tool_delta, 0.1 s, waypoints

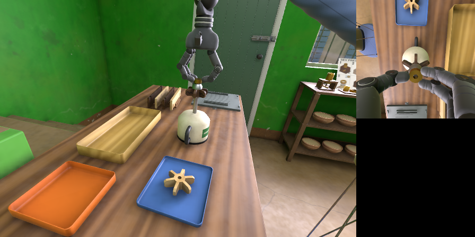R 81 153 625, 0 100 -1, -94 0 34, 21, tips 0 -25 159, 15 20 160, -15 17 160. Camera 394, 2 45 89, 100 -5 0

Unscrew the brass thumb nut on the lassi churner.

R500500500501500429484t500507497i500493498m500493497
